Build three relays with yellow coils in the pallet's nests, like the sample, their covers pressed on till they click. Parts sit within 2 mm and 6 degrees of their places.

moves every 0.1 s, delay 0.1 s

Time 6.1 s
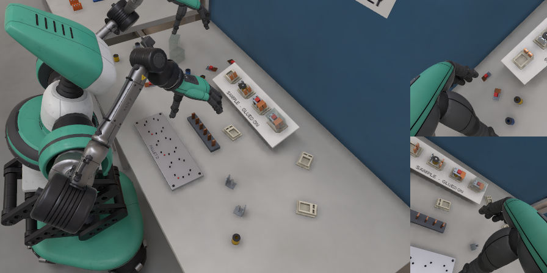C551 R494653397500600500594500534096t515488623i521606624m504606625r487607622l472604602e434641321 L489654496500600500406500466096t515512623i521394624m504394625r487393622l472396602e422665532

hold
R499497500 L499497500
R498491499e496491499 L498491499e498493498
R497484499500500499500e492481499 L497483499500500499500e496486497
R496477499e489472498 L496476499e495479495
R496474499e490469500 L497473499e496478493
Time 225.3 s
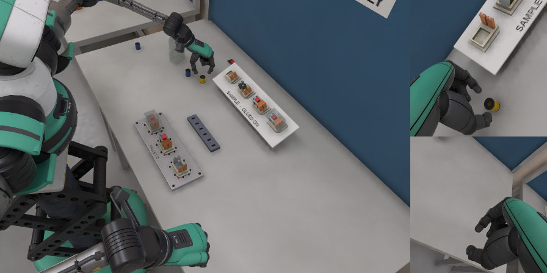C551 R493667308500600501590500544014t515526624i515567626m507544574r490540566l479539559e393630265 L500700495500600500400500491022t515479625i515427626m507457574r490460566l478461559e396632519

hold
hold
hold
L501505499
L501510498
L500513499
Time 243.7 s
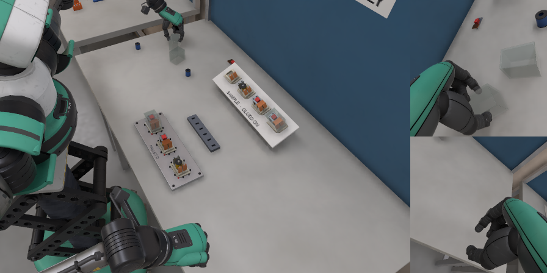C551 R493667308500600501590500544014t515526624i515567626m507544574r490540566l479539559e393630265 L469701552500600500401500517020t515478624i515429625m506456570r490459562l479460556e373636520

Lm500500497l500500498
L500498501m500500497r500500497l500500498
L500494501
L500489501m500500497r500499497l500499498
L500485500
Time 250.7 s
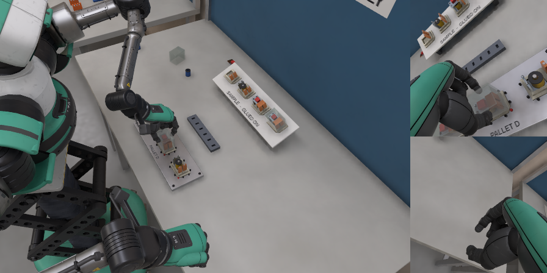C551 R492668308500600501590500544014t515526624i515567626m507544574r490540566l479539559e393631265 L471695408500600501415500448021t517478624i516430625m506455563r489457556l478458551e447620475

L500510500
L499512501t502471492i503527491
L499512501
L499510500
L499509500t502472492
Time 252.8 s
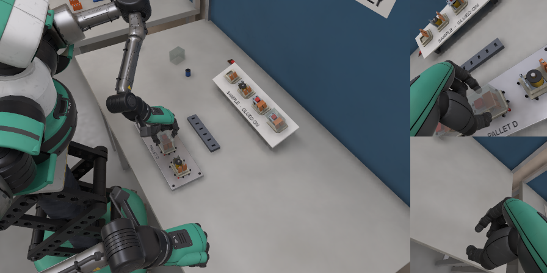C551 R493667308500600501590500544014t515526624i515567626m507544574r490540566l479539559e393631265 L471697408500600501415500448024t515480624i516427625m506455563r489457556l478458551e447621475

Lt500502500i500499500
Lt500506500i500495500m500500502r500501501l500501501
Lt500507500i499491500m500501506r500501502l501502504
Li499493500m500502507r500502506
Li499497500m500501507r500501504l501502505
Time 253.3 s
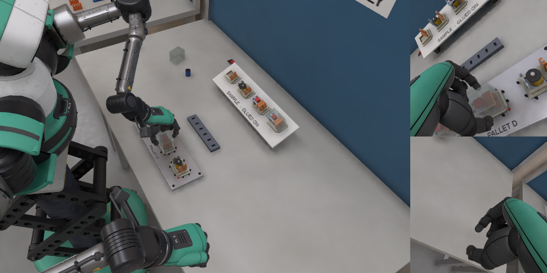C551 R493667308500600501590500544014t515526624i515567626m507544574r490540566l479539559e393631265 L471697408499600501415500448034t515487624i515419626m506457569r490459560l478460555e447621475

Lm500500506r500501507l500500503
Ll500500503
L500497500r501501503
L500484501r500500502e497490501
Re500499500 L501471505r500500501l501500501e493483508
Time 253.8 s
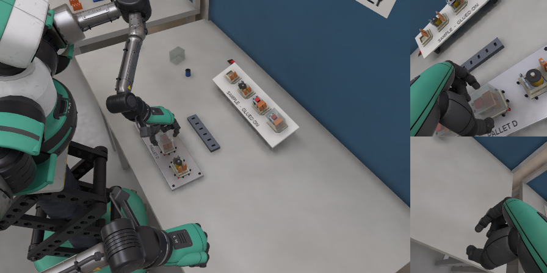C551 R493668308500600501590500544014t515526624i515567626m507544574r490540566l479539559e393631265 L471693408500600501415500448035t515488624i515419626m506457574r490460566l478460558e447620476

L509471518e486485520
L518478533t500497500i500503500l501501501e479489533
L523489545t500491500i500508500e474496540
L525493550t500488500i500512500e471499540
L526497552t500493499i500507499r500500499e470504538
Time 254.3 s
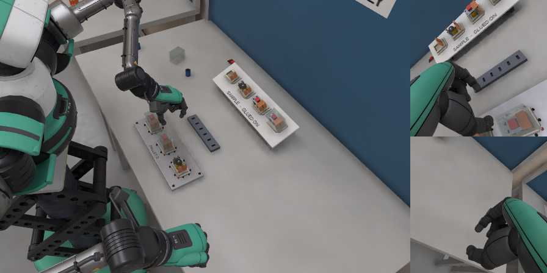C551 R493667308500600501590500544014t515526624i515567626m507544574r490540566l479539559e393630265 L480685425499600501415500448024t515480624i515426626m506457574r490460566l479461559e436615491

L527498553t500501500i500502500r501500500e470505533
L527498553t500498500i500502500r501500500e470506530
L526497554r500500501e471504525
L526495553500499499500r499500500
L525494551t501492499i501510498m500500499r499500499l500500499
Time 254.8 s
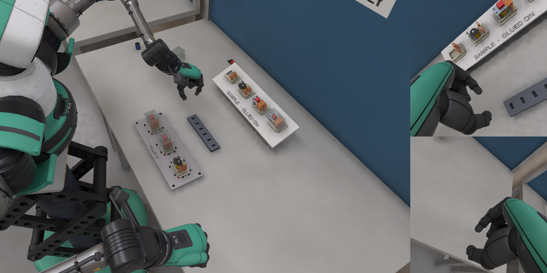C551 R493667308500600501590500544014t515526624i515567626m507544574r490540566l479539559e393630265 L494684454499600500415500448017t515476624i515431625m506457574r490460566l479461559e421618506

L525496550t500499500i500501500m500500501r500500499l500500501
L525496550t500494499i500506499m500500499l500500499
L528495550t499503501i499496501m500500501l500500501
L530494551e493503504
L530496552r500500501e497501502
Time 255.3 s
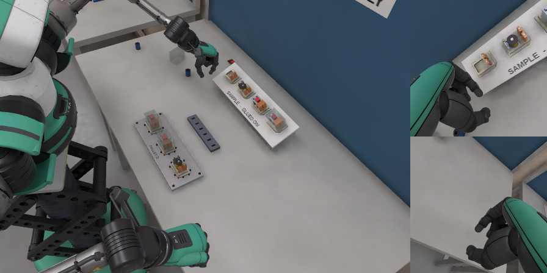C551 R493667308500600501590500544014t515526624i515567626m507544574r490540566l479539559e393630265 L507682477499600500415500448014t515474624i515433625m506457574r490460566l479461560e414621511

L529500552i500498500e500502500
L527507551e504504498
L526514550
L526519548500499499500
L525524547
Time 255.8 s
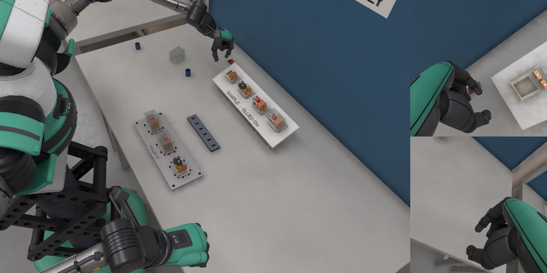C551 R493667308500600501590500544014t515526624i515567626m507544574r490540566l479539559e393630265 L522687505499600500415499447016t515475625i515431625m506457574r490460566l479461560e417624510

L525525547
L524525546
L519525537
L512525526
L506521513
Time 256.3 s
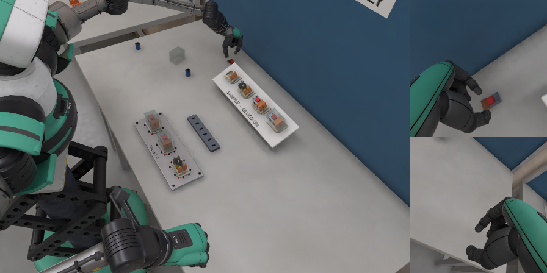C551 R493667308500600500590500544014t515526624i515567626m507544574r490540566l479539559e393630265 L530699524499600500415499447016t515475625i515431625m506457574r490460566l479461560e426633505

L503515505
L501507500
hold
L500500499
hold
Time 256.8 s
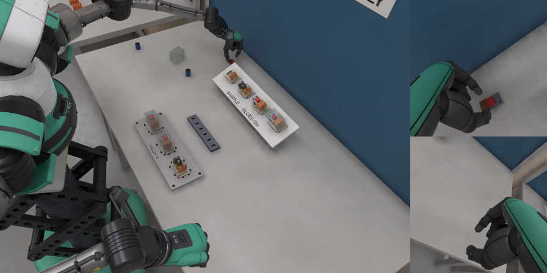C551 R493667308500600501590500544014t515526624i515567626m507544574r490540566l479539559e393630265 L531703525500600500415500447016t515475625i515431625m506457574r490460566l479461560e427635504

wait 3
L500500499
hold
L500500499
hold
hold
L502504498500501500500
L503509497
L503513498e506504495
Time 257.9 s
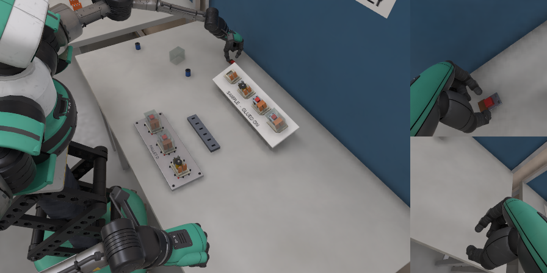C551 R493667308500600501590500544014t515526624i515567626m507544574r490540566l479539559e393630265 L532706524500600500415500448016t515475625i515431625m506457574r490460566l479461560e428636503

L501513500e504503496
L500508501
hold
hold
Lt500496500i500503500
Lt500493500i500505500
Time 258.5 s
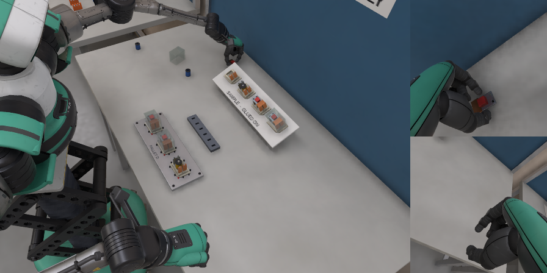C551 R493667308500600501590500544014t515526624i515567626m507544574r490540566l479539559e393630265 L532709524500600500415500448016t515475625i515431625m506457574r490460566l479461560e429637502

L500499499i500505500
Lt500495500i500505500
Lt500495500i500505500
Lt500495500i500505500
L500500500t500495500i501505500
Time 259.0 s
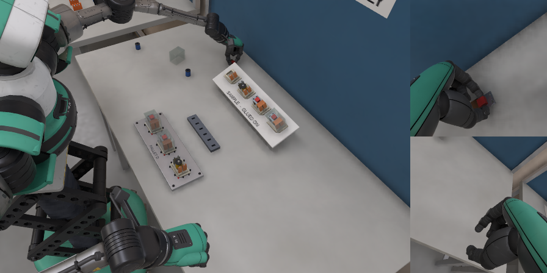C551 R493667308500600501590500544014t515526624i515567626m507544574r490540566l479539559e393630265 L532708524500600500415500448004t515466625i515439626m506457574r490460566l479461560e429637502

Lt500497499i500503499l500500499
Lt501492497i501508497m500500498r500500498l500500498
Lt501486495i502513495m500500497r500500497l501500497
Lt501485495i502514495m500500497r500500497
Lm500500497r500500497l501499497
Lm500500497r500500497
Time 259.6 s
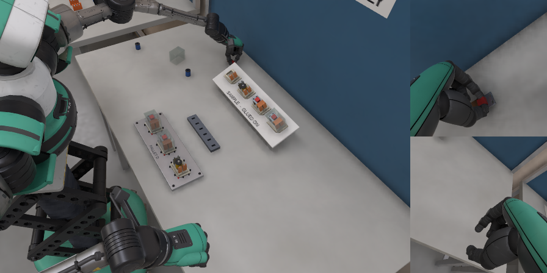C551 R493667308500600501590500544014t515526624i515567626m507544574r490540566l479539559e393630265 L532708524500600500415500448001t515465624i516441625m506456571r490460563l479461557e429637502

L500500500m500500497r500500497l500500498
L500499500m500500497r500500497l500500498
L500495500
L501489500m500500497r500499497l500499498
L501484500
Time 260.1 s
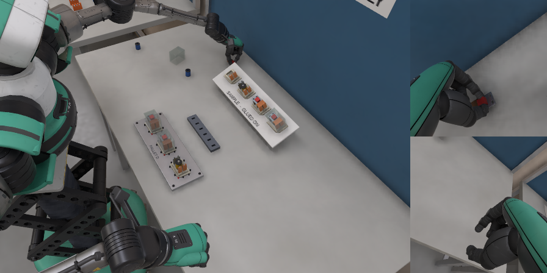C551 R493667308500600501590500544014t515526624i515567626m507544574r490540566l479539559e393630265 L532707524500600500415500448001t515465624i516441625m507456567r491460559l479460554e429636502

L501483500t502486495m500500497l500499498
L500488500m500500497r499499498
hold
hold
Lm500499499r500498499l500499499
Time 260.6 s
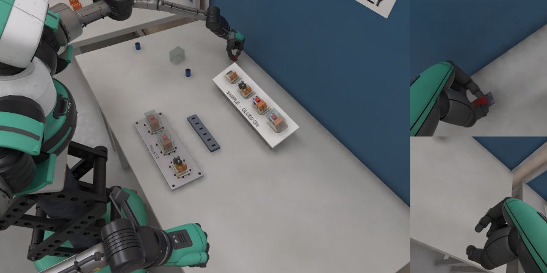C551 R493667308500600501590500544014t515526624i515567626m507544574r490540566l479539559e393630265 L533702524500600500415500448001t515464624i516441625m507456563r490458556l478459551e429634503

hold
L498494495499504500500
L494483485499510500500
L491471475500517500500
L489462467500522500500
L487459463499525500500e479484513
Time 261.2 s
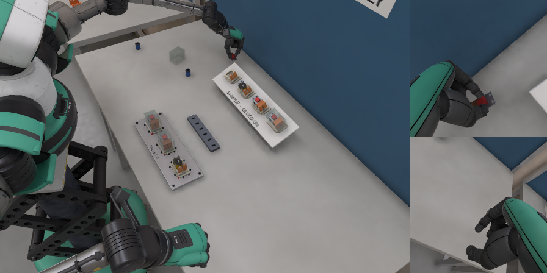C551 R493667308500600501590500544014t515526624i515567626m507544574r490540566l479539559e393630265 L529690513500600500405500470001t515464624i516441625m507455562r490457556l478458551e422630507

L486460460499528500500e481487511
L485466457499530500500e484492509
L483474453499531500500e487497507
L481481452499531501500e490499505
L482482451499532501500e495499502
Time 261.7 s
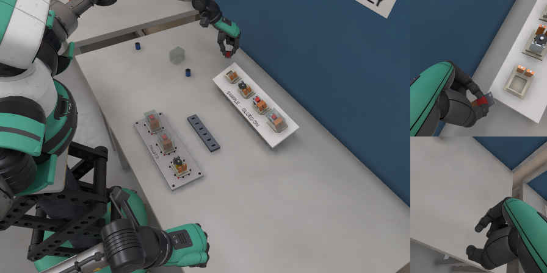C551 R493667308500600501590500544014t515526624i515567626m507544574r490540566l479539559e393630265 L522677493500600500401500516001t515464624i516441625m507455562r490457556l478458551e414626512

L482487452498532501500e500500500
L482491452498532500500
L481498453498532500500
L481503452499532500500
L482505452499532500500
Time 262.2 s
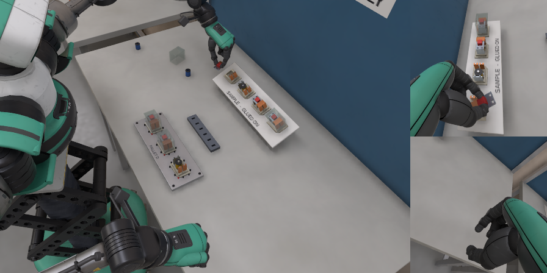C551 R493667308500600501590500544014t515526624i515567626m507544574r490540566l479539559e393630265 L511674467500600499428501569001t515464624i516441625m507455562r490457556l478458551e415628511

L483506452499532500500e515505492
L483506452498532500500e517504490
L484506452499531500500e521505487
L484506452499531500500e524507484
L482507452499532500500e524506482
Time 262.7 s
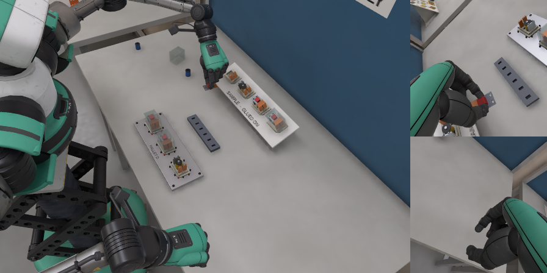C551 R493667308500600500590500544014t515526624i515567626m507544574r490540566l479539559e393630265 L502677443499600498475502597001t515464624i516441625m507455562r490457556l478458551e424631506

L482506453499532500500e524505480
L484506454499531500500e525505477
L484507454499531500500e526507474
L484507452499531499500e527506470
L483507451499531499500e526505467
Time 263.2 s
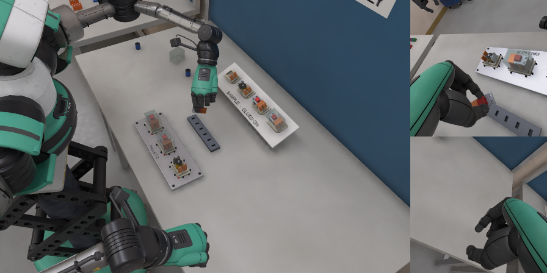C551 R493667308500600500590500544014t515526624i515567626m507544574r490540566l479539559e393630265 L495680421499600497525503597001t515464624i516441625m507455562r490457556l478458551e437633494

L482507451499531500500e526505463
L482506453499531499500e525505460
L483507454499531499500e522505458
L483508457499530499500e519505456
L483510459499529499500e516506455
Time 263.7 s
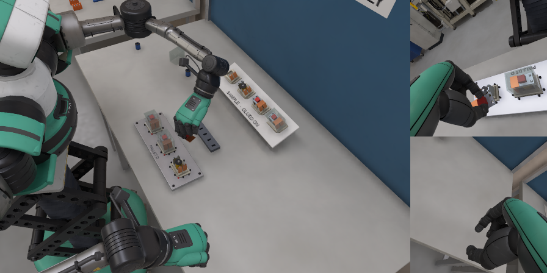C551 R493668308500600500590500544014t515526624i515567626m507544574r490540566l479539559e393630265 L486684398498600496571504570001t515464624i516441625m507455562r490457556l478458551e449636473

L486512468499523499500e512506462
L491517480500514499500
L497518492
L500514498
L500509500499500500500
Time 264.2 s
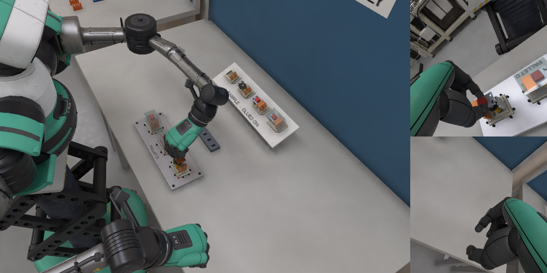C551 R493667308500600501590500544014t515526624i515567626m507544574r490540566l479539559e393630265 L482692389499600496585503552001t515464624i516441625m507455562r490457556l478458551e452639462

hold
L500501500
hold
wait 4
L499499501
hold
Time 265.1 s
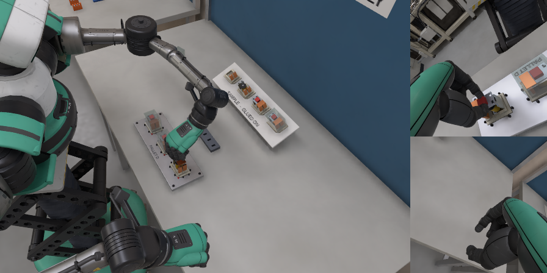C551 R493667308500600501590500544014t515526624i515567626m507544574r490540566l479539559e393630265 L482693388499600495586504552001t515464624i516441625m507455562r490457556l478458551e452640462

hold
hold
L500502500501500500500
L500505499502500499500
L500506499
L500505499
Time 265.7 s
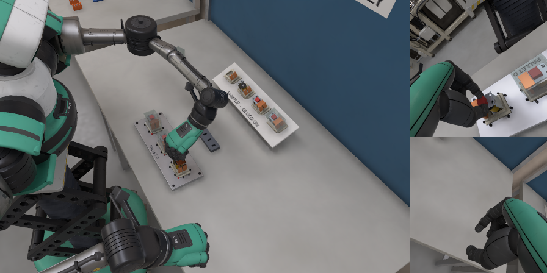C551 R493667308500600501590500544014t515526624i515567626m507544574r490540566l479539559e393630265 L482694389499600497586502552001t515464624i516441625m507455562r490457556l478458551e452641462

L501505500
L501505500
hold
L500501500
hold
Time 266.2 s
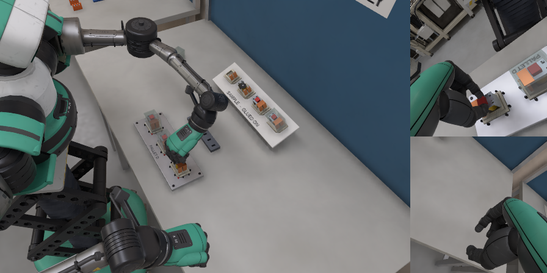C551 R493667308500600501590500544014t515526624i515567626m507544574r490540566l479539559e393630265 L482696388499600497586502552003t515465624i516440626m507455562r490457556l478458551e452641461

hold
Lt501493498i501507498
Lt500499500i500501500
Lt500501500i500499500
L500501500t500502500i500498500
Lt500502500i500498500
Lt500503500i499497500
Lt500508500i499493500m500501504r500502504l500501503
Lt500509500i499492500
Lt500506500i500495500m500501508r500502507l501502506
Lt500501500i501500500m500500504l500501503
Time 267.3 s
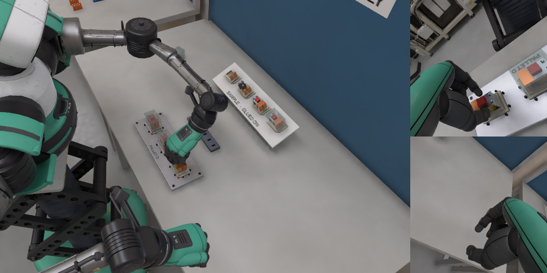C551 R493667308500600501590500544014t515526624i515567626m507544574r490540566l479539559e393630265 L482696388499600497586502552016t515475624i515431625m507456567r490459560l478459554e452642461

Li500502500r500501504l500500503
Li500502500m499500502r500500502l500500502
L500492503r500500502
L500479508500498500500r500500502e499488509
L498473522501492501500m500500502l501500501e494485527
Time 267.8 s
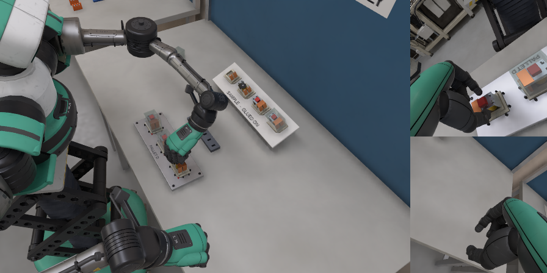C551 R493668308500600501590500544014t515526624i515567626m507544574r490540566l479539559e393630265 L482693390499600497585502553015t515474624i515432626m506457571r490460565l478460558e452640463

L495480539501485501500m500500502e486489547
L494490553500479501500t500505500i500495500m500500502e477495561
L495496559500477501500t500511500i500489500m500500502l500501501e469497562
L495499561500477501500t500515500i500486500e464498558
L495500561501477501500t500511500e460499553
